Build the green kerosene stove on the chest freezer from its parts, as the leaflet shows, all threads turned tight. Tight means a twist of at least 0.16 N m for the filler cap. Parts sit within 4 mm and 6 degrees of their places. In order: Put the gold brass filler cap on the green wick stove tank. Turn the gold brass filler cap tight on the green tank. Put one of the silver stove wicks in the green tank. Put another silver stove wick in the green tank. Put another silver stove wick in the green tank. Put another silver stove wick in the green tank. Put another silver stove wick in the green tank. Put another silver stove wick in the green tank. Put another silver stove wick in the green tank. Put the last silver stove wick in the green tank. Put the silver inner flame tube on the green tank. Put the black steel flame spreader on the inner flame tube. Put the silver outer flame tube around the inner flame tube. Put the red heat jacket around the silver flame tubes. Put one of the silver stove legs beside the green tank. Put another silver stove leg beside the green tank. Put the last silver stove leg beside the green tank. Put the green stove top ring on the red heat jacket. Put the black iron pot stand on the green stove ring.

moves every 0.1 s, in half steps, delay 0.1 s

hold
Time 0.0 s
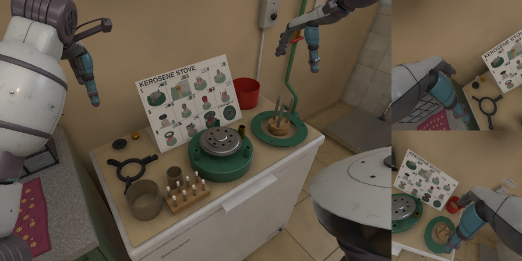C541 R579588428499600501452499588119t521486652i530630654m506630655e697550358 L424587393500600500548500412119t522514652i530370654m506370654e417597278

hold
Li501500500m501500500
Li503500500m502500500
Li503500500m503500500
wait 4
R502500502 L500502502i501501501
R519494506500494500500 L500512518500502500500t500497501i501507501m500504500
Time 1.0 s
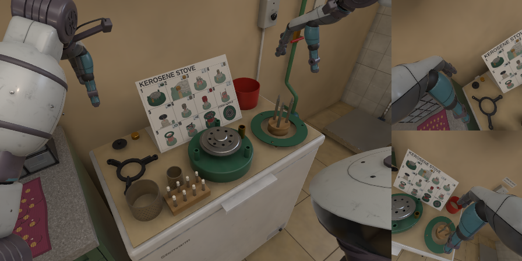C541 R579588428500600501452499588119t521486652i530630654m506630655e697550358 L424587393500600500548500412119t521514652i533371654m509370654e417597278

R540490511500490500500 L501528536500504500500t500493501i500510501m500507500
R563494518500486500500 L503556552500510500500t500490501i500510500m500510500
R580506524498482500500 L506578558500514500500t500489500m500510500
R582524525498480500500 L504594560500514500500t500490500i500505499m500511500e497542521
R580538524500478500500 L502596558500512500500t500490500i500507500m500511500e498536516
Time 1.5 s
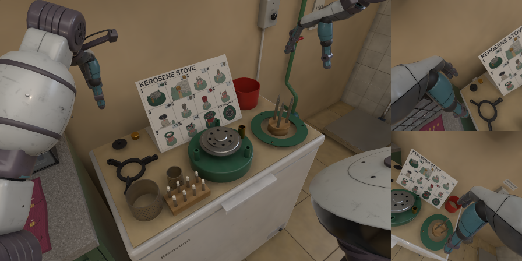C541 R590587431499600501444499583119t521486652i530630654m506630655e706561359 L425597402500600500543500410100t522503653i534384655m509380654e417602283

R576546522500476498500 L502594558500512500500t500490500i500510500m500511500
R573550521500476498500 L501596556502512500500t500489500i500511500m500511500
R561544518498478498500 L501594556502512500500t500489500i500510500m500511500
R548538514498482498500 L501598556502512500500t500489500i500510500m500511500
R532524510 L501596556502512500500t500490500i500510500m500505500e506538529
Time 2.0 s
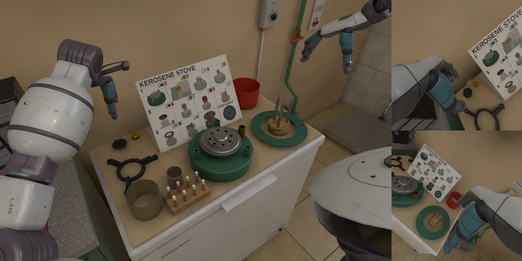C541 R609598436499600501429499570119t521486652i530630654m506630655e718586362 L425621417500600500533500406068t522487653i533398655m509398654e417612289

R521514505500494498500 L501596556502510500500t500498500i500505500m500505500e508538527
R508506501 L501594554502510500500t500498500i500504500m500504500e508538527
R502502500 L503596556502512500500t500498500e510542533
L501598556500514500500i500503500m500501500
L501590556502514500500t500490499i500506499m500504499
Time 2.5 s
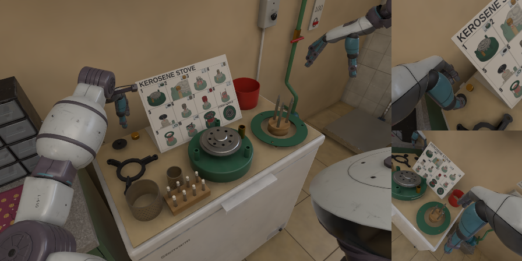C541 R614602437500600500425500566119t521486652i530630654m506630655e720593363 L425645431500600500523499403051t522479653i533407655m509407654e419622297

L502582546502510502500t500499500i500500499m501500500
L503564536502506502500i500498500
L501542524m500498500
L500526514
L499510506
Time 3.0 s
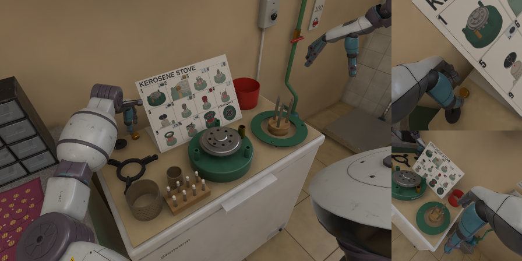C541 R614601438500600500425500566119t521486652i530630654m506630655e720592363 L426663442500600500515500401047t522476653i533408655m509408654e423631304

hold
L500500500
L500500500500502500500
hold
hold
hold
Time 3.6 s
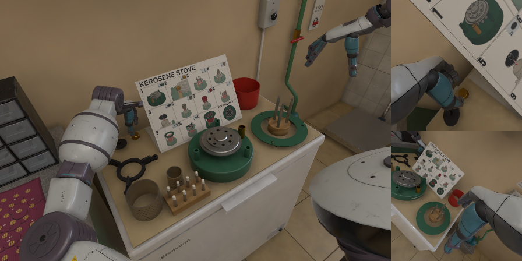C541 R614601438500600500425500566119t521486652i530630654m506630655e720592363 L426665443500600500515500401048t522477653i533408655m509407654e423632305

L502510498e497498494
L503522496
L501534496500498500500
R500500500 L500538500
L500534500
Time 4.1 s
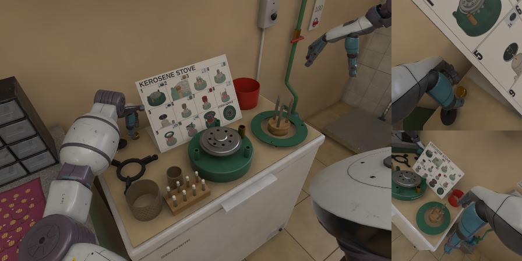C541 R614601438500600500425500566119t521486652i530630654m506630655e720592363 L426669442500600500516500401048t522477653i533408655m509407654e422633304

L502524500
L502512500
hold
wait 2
Lt500496500i500504500m500503500
L500502500t500494500i500505500m500504500
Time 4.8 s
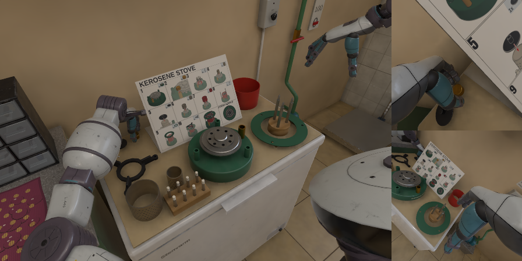C541 R614601438500600500425500566119t521486652i530630654m506630655e720592363 L426674442500600500515500401048t522477653i533408655m509407654e422636304

Li500505500m500504501
L500502500t500496500i500505500m500504500
L500502500t500496500i500505500m500505500
L500504500t500496500i500505500m500505500
L500504500t500496500i500505500m500505500
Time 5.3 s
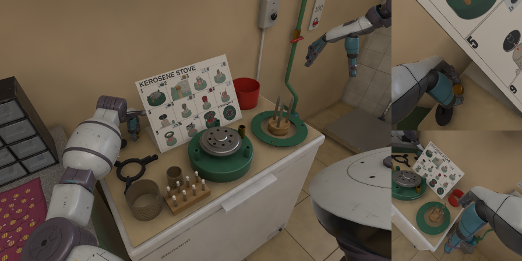C541 R614602438500600500425500566119t521486652i530630654m506630655e720592363 L426674442500600500515500401034t522470653i533416655m509414654e422636304

Lt500496500i500505500m500505500
L500502500t499500500i500501500m500501500
Lt500496499i500501499m500501499
Lt500492498i500503499m500502499
Lt501490498i499504499m500503499
Lm500504499
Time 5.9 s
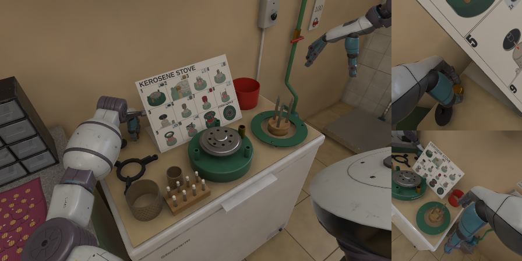C541 R614601438500600500425500566119t521486652i530630654m506630655e720592363 L426675442500600500515500401028t522467653i534419654m509417654e422636304

L500490500t501491498i499505499m500505499
L500472500
L500440500500498500500e501468504
L500408500500494500500e501450508
L500382500500492500500e504440514
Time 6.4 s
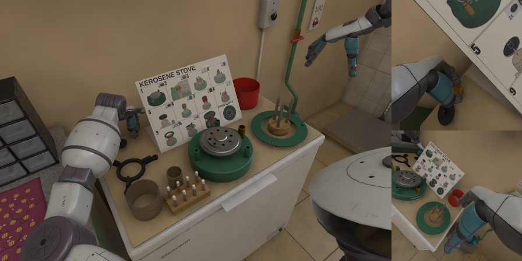C541 R614602438500600500425500566119t521486652i530630654m506630655e720592363 L426670442500600500516500401026t522466653i534420655m509418655e422634304

L502378500500492500500e509446519
L500378500500492500500e510442517
L498380500500492500500e513438519
L500382500500492500500e515438520
L502378500500492500500e520438526
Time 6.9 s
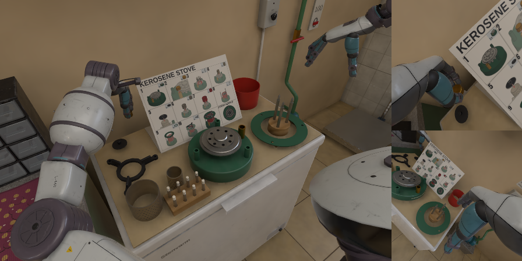C541 R614602438500600500425500566119t521486652i530630654m506630655e720592363 L426640442500600500523500403026t522466653i534420655m509418655e424619307

L504380499498492500500e523436523
L508380499498490502500e525432523
L524388495500490502500e523438519
Re500506500 L547396492500490502500e520440515
L575418486500490500500
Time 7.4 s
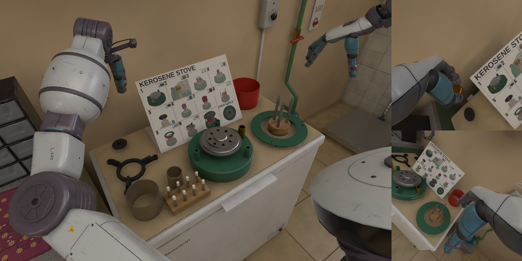C541 R614602438500600500425500566119t521486652i530630654m506630655e720592363 L428611442500600500530500405026t522466653i534420655m509418655e430603313

L596456481498490500500
L611476481500490500500
L614502479500492500500e504490503
L614520477498492500500e504494503
L612528479498492500500
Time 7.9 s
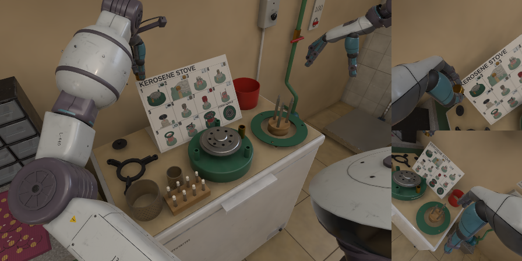C541 R614601438500600500425500566119t521486652i530630654m506630655e720592363 L449599438500600501538500407026t522466653i534420655m509418655e432596314

L612538479498492500500
L611544481500492498500
L608550480500492498500e511510521
L604554480498492498500e515506524
L604556480498492500500e520504530
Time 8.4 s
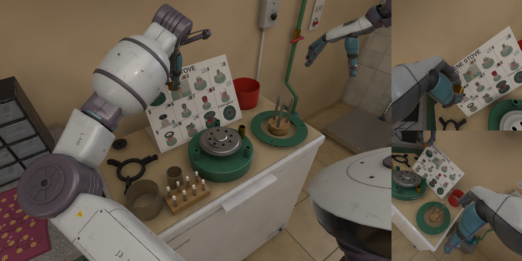C541 R614601438500600500425500566119t521486652i530630654m506630655e720592363 L480609432500600501545501411026t522466653i534420655m509418655e434598318

L605558482498492500500
L605556482500492500500
L602558480500492498500
L602556480498492498500e534512544
L602554480498492500500e541506547
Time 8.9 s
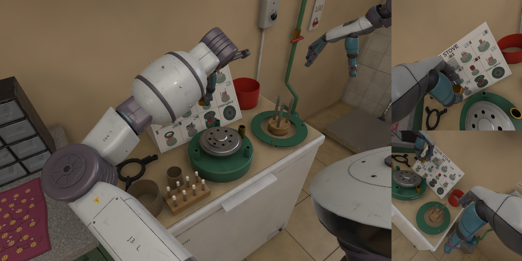C541 R614602438500600500425500566119t521486652i530630654m506630655e720592363 L506623428500600501551501414026t522466653i534420655m509418655e440601327

L604554480498492500500e547506550
L606556480500492500500e550488546
L597550483500494500500e549472538
L579542486500494500500e545476532
L557530488e534490526
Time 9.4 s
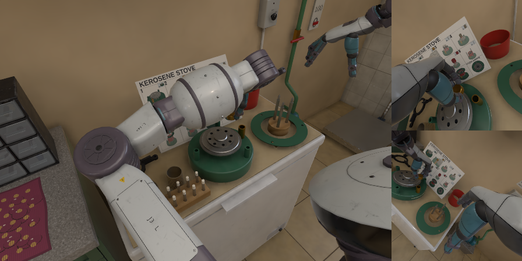C541 R614602438500600500425500566119t521486652i530630654m506630655e720592363 L532637423499600501557501418026t522466653i534420655m509418655e452599338

L537520493e522490515
L518510498500498498500e513488506
L508506497
hold
hold
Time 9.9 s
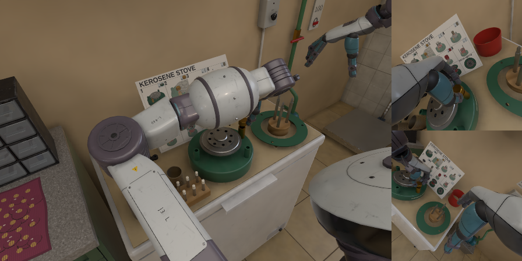C541 R614602438500600500425500566119t521486652i530630654m506630655e720593363 L541642421500600501559500420026t522466653i534420655m509418655e457596342

hold
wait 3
L496512503
L493522505
L493524505
L496516503
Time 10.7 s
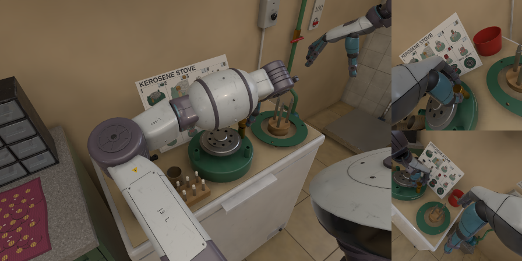C541 R614601438500600500425500566119t521486652i530630654m506630655e720593363 L540644422500600500559500419026t522466653i534420655m509418655e456598342

L500510500
L502510498
L500512500m500506498
L500514500
hold
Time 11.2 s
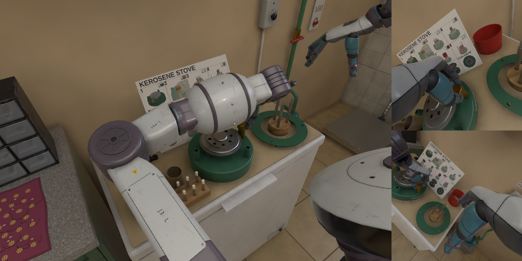C541 R614601438500600500425500566119t521486652i530630654m506630655e720593363 L539647422500600501559500419026t522466653i534420655m509418655e456600342

hold
hold
hold
hold
L500504500t501488497i499506498m499507497
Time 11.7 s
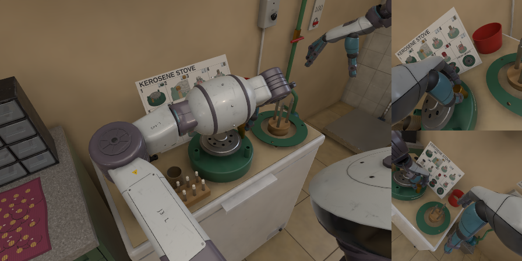C541 R614602438500600500425500566119t521486652i530630654m506630655e720593363 L540648422500600500559500419026t522466653i534420655m509418655e456601342

L500508500498500502500t501487497i499507498
L500508500498502502500
L500506500500506500500t501486497
L498506500500516500500e484500488
L498504500500532500500
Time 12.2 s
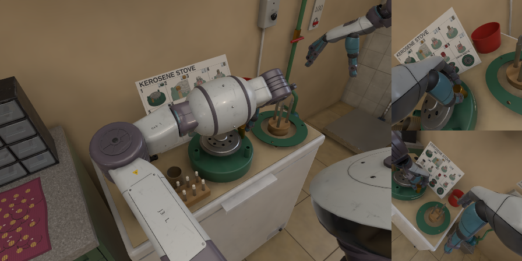C541 R614602438500600500425500566119t521486652i530630654m506630655e720593363 L540649422500600500557501418025t523467653i534421654m508420653e456601342

L498504500498560500500
L496506501498586498500e433540448
L496504501498600498500
L496504501499602496500e441538447
L496504503499596496500e454528456
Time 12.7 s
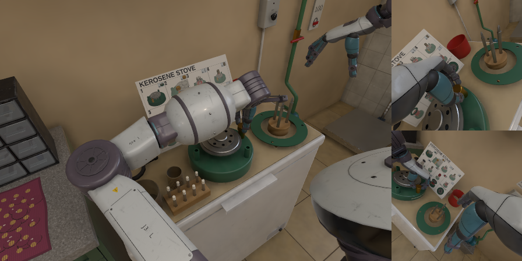C541 R614602438500600500425500566119t521486652i530630654m506630655e720593363 L540649422498600500506500400025t523467653i534421654m508420653e445606334

L498504502499592496500
L498504502499588496500t498485496m500504499
L498506502497588496500
L499504504498588498500
L499504504498590498500e527550535
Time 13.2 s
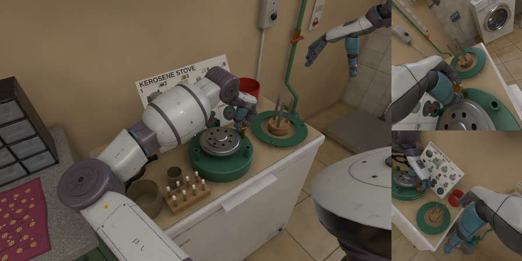C541 R614601437500600500425500566119t521486652i530630654m506630655e721592363 L540649421499600500428499431025t523467653i534421654m508420653e439616329

L499504504498590498500
L499504504498596498500
L501504504498598500500t498486496e567526564
L501502504498572500500
L503502504498534500500
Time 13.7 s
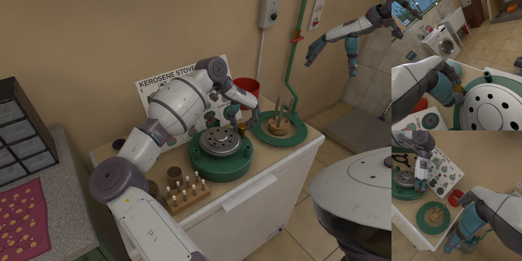C541 R614601438500600500425500566119t521486652i530630654m506630655e720592363 L540650421500600501400500504025t523467653i534421654m508420653e449627340

hold
L501502504
Lt497485496m501504499
Lt498491498i499503499m500502499
L500502502500496502500t500499500i500501500m500501500
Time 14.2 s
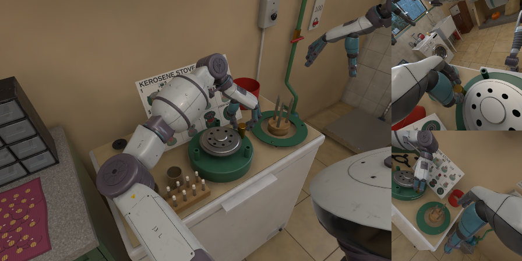C541 R614601437500600500425500566119t521486652i530630654m506630655e720592363 L540650421500600500401500511025t523467653i534421654m509420653e452627343

L498502502500492502500t500501500i500499500m499500500
L498502502500488500500m500499500
L498504502500474500500t500501500i500499500m500499500
L498504502500442500500i500499500m500498500e459484463
L498500500500414502500t500504500i500496500m500496500
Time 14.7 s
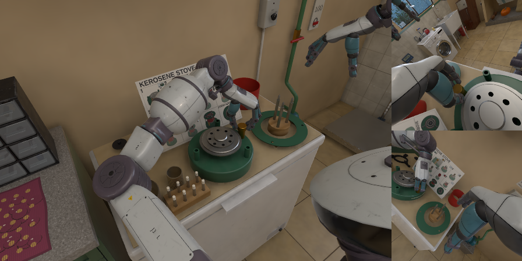C541 R614602438500600500425500566119t521486652i530630654m506630655e720592363 L540650422500600500400500497030t524469653i534419655m508419653e450627341

L498498498502406500500i500496500
L499498496504408499500i499497500e455454449
L500500498502410500500i500499500
L502500500502412500500t500503500
L502500500504414499500i500501500e494458487
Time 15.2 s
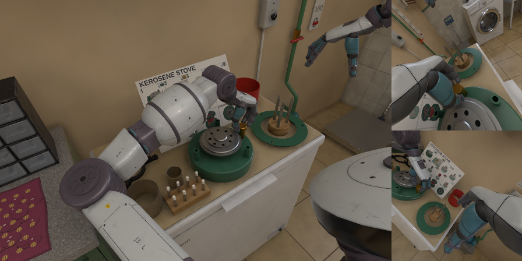C541 R614601438500600500425500566119t521486652i530630654m506630655e720593363 L539650422499600499432498427036t523472653i534415655m508415653e439617330

L502500498504412499500t500501500i500500499
L500498500504410499500t499499500i500498500m500499501
L502500500502406502500m501498501
L502498502502400502500e552446544
L502500502500396502500t499499500
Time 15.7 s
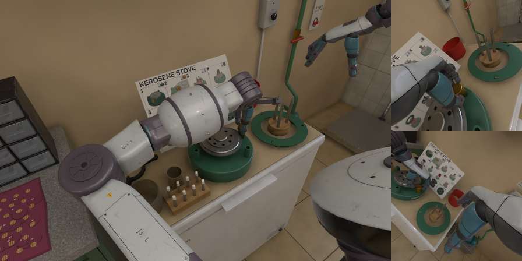C541 R614601438500600500425500566119t521486652i530630654m506630655e720592363 L539650421501600499503499400038t522472653i534413654m509414654e442607331

L500498502501394504500
L502500500499392504500e597434562
L504498499499392504500e609394548
L502496500499392506500e614390539
L500496500499392506500e618406535
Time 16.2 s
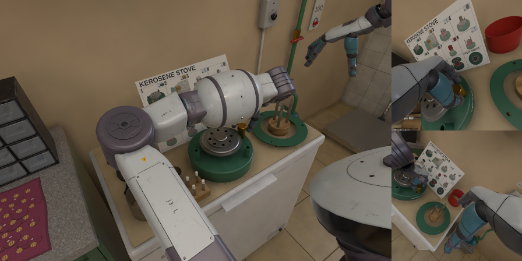C541 R614602438501600500425500566119t521486652i530630654m506630655e720592363 L540650422502600500582498442038t522472653i534413655m509413654e462591344

L500498500499392504500e615424531
L498498502499390504500e609442528
L500498500498390502500
L500498500498394502500e565508532
L500500500498412502500m500499500e555496519
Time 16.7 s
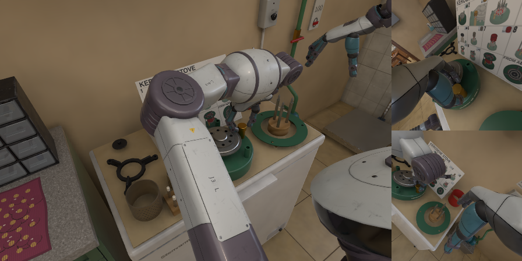C541 R614601438500600500425500566119t521486652i530630654m506630655e720592363 L540650422501600501595499532038t522472653i534413655m509413654e487576351

L500500500496436503500e578440496
L502500498498450500500e606398476
L502496498500454500500e623394470
L500494500500458500500i500498500e612424475
L498496502500474500500i500498500
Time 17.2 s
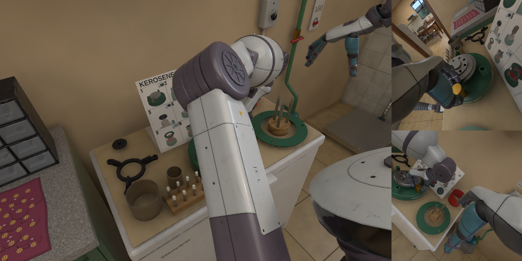C541 R614601437500600500425500566119t521486652i530630654m506630655e720592363 L540650421500600500565500576038t522472653i534414654m509412654e508561350

Le526488495
hold
hold
hold
L502500500500502500500t500496500i500503500m500504500
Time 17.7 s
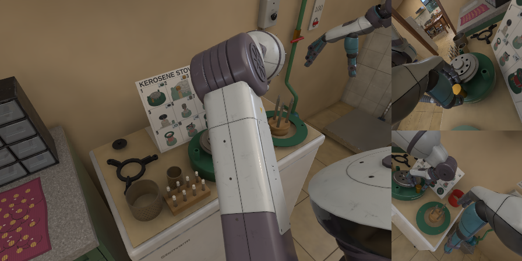C541 R614602438500600500425500566119t521486652i530630654m506630655e720592363 L539650422500600500559500581038t522472653i534413654m509412654e517557348

L500500500500506500500t500495500m500505500e486504502
L500500500500508500500i500504500m500505500e480508503
L498500500500508500500t499496500i500504500m500505500e478508503
L500502498500510500500t500501500i500504500m500505500e482508502
L500500500500514500500t500501500i500504500m500499500e480506501
